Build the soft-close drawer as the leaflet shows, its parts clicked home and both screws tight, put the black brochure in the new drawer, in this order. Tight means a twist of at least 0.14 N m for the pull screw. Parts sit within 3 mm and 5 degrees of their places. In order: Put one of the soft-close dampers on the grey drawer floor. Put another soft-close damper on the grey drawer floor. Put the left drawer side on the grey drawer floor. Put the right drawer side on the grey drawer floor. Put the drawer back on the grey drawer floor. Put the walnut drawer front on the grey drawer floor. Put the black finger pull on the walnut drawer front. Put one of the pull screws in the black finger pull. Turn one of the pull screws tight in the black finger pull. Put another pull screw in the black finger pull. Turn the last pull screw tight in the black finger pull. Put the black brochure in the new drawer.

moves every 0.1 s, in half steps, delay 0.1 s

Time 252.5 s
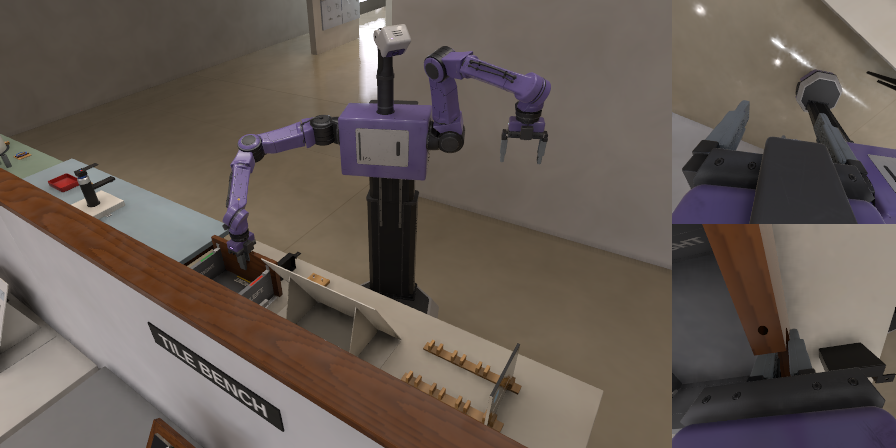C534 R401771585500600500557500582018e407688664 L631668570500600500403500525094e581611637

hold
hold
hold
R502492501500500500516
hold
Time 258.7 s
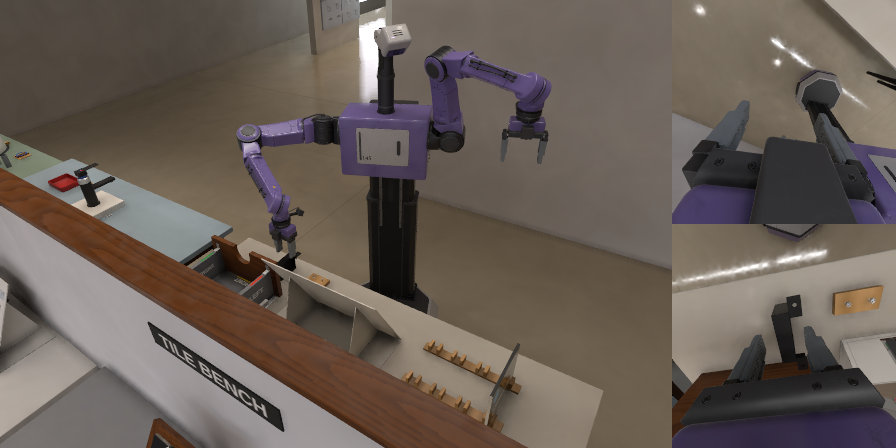C534 R437767597499600500582501443055e405680667 L632668570500600500403500525094e581610637

hold
hold
hold
hold
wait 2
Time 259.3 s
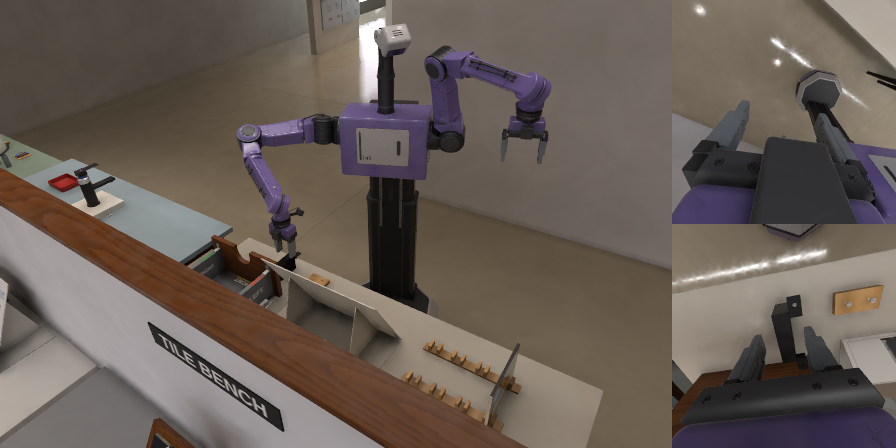C534 R437767597499600500582501443055e405680667 L632668570500600500403500525094e581610637

hold
R493510491
R486522482499500497500
R484536481e504516484
R491542486
R496544494
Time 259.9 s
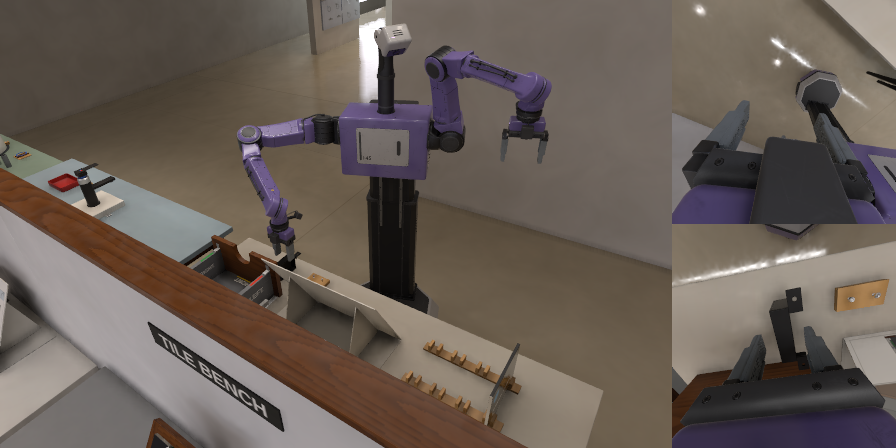C534 R435771594501600500582500443055e406682664 L632668570500600500403500525094e581611637

R499540497
R500528500
R500514500
hold
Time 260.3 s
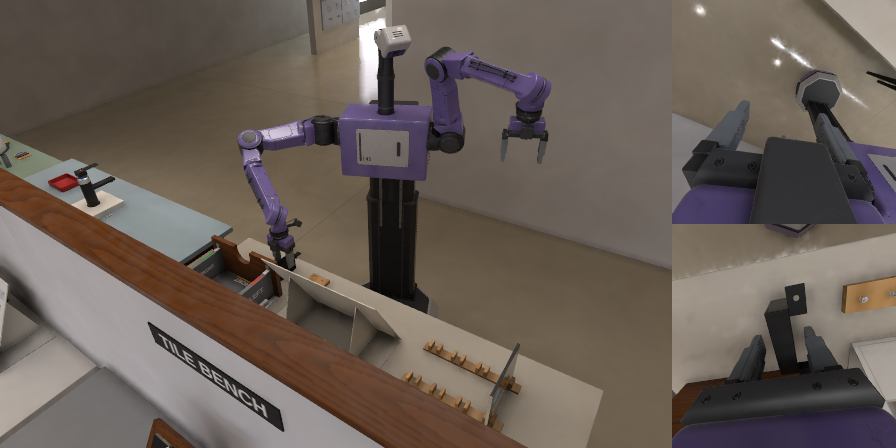C534 R435778594501600500582499443055e407683662 L632668570500600500403500525094e581611637

R500500500500500500460
R500500500500500500460
R500500500500500500460
R500500500500500500490
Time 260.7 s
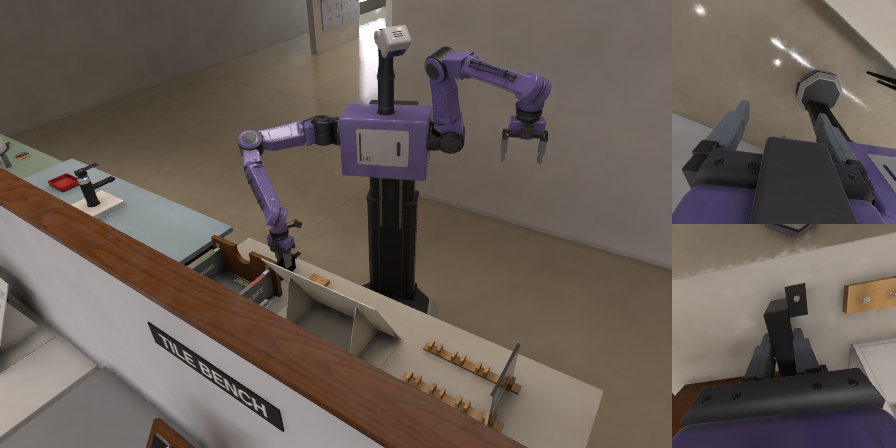C534 R435778594501600500582499443025e407683662 L632668570500600500403500525094e581611637

R499500502500500500490
R499500502500500500490
hold
R500500500
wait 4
R499478502500504500500
R496456505500512500500
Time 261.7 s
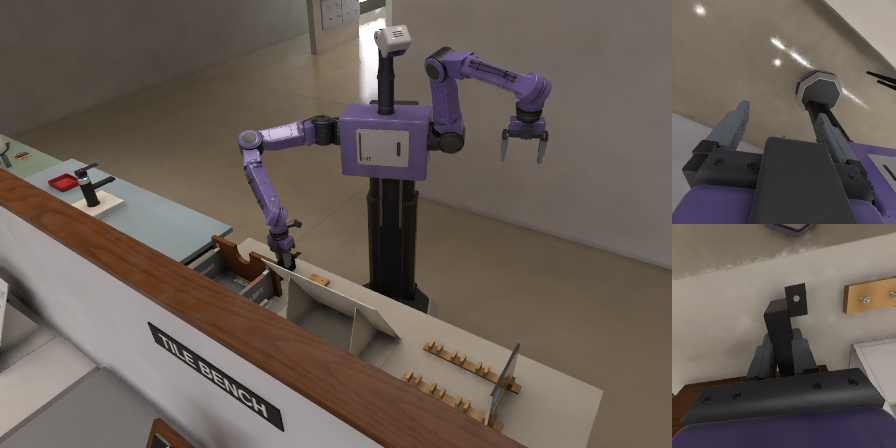C534 R435778594501600500582499442025e407683663 L632668570500600500403500525094e581611637

R489434511500536500500
R482428519500562500500
R476426523500582500500
R475426527500590500500
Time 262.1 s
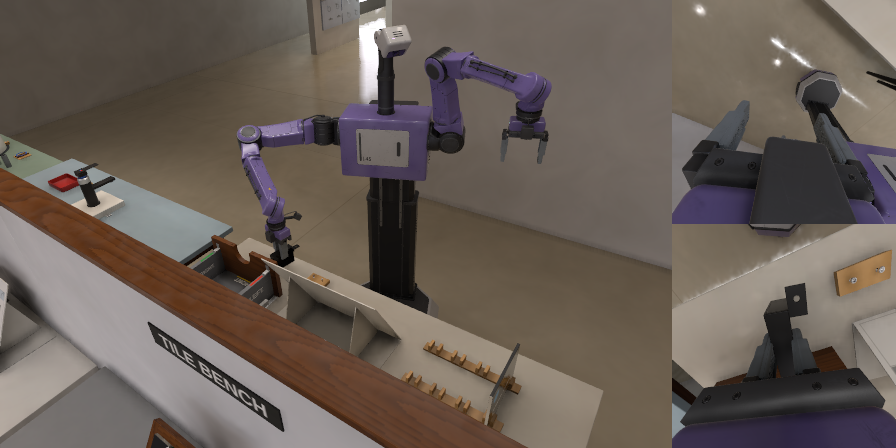C534 R432765597501600499559499419025e405680671 L632668570500600500403500525094e581611637

R473426526502594501500
R472426528502594501500
R472426528502594501500
R474426528500594500500
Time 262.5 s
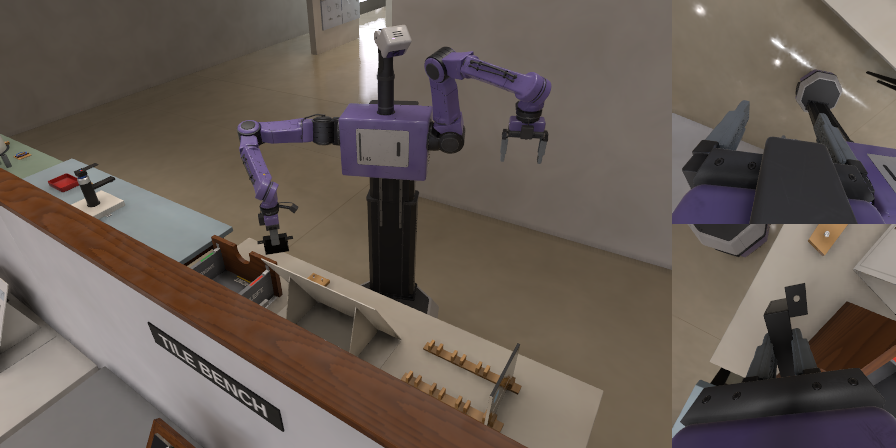C534 R427752602500600499505499400025e404679681 L632668570500600500403500525094e581611637

R474428528500594500500
R472428528500594500500
R473428526502594501500
R472432523503596499500
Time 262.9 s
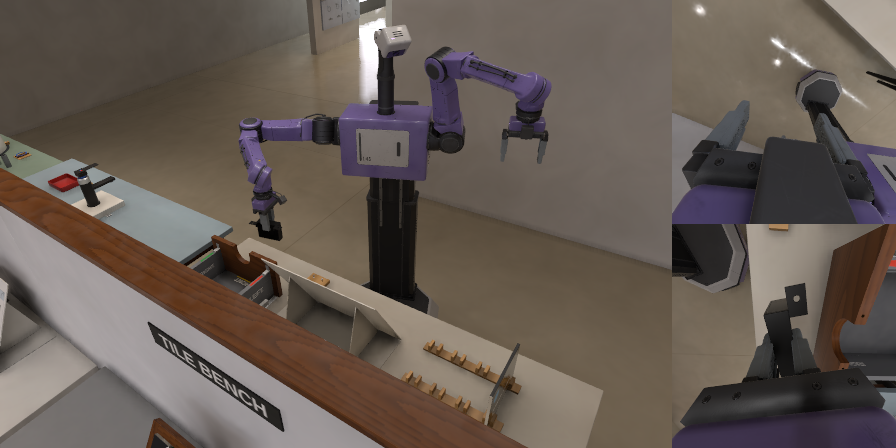C534 R422739607500600499449499414025e404680689 L632668570500600500403500525094e581611637

R473438515502596501500
R471446508500594500500
R468456498500594500500
R467464491500594500500
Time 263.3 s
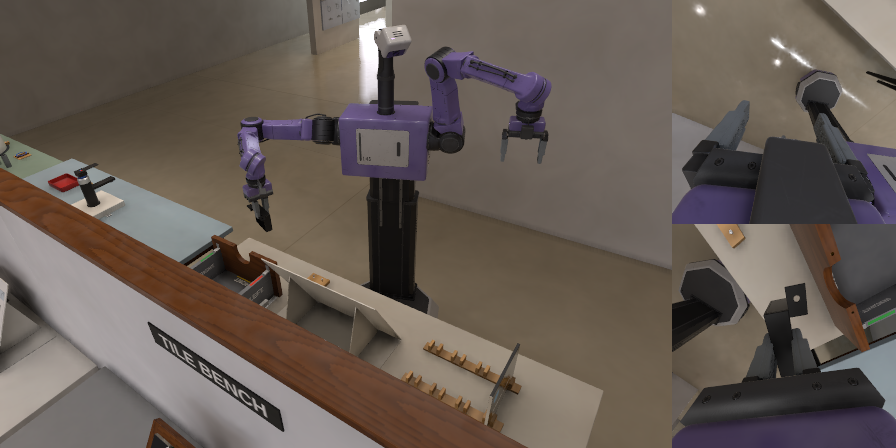C534 R417729609500600499410500457025e405680692 L632668570500600500403500525094e581611637

R465474480500594500500
R466482472500594500500
R465492463500594500500
R465496458500594500500
